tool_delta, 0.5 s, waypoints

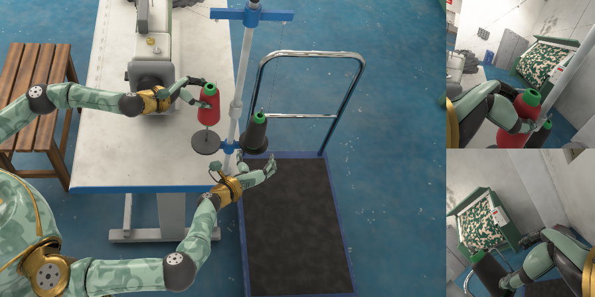R 161 918 590, 14 24 96, 99 0 -14, 69, tips 13 -2 104, 18 80 106, 3 80 106. L 33 815 693, 93 34 -11, -11 -1 -99, 39, tips 14 -13 105, 18 -63 105, 3 -65 105. Camera 1941, 7 83 55, 100 -8 0

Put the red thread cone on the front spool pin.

R500500500500500500499t500500500i500500500m500500500 L415499530500500500485t501477495i500515496m500508498
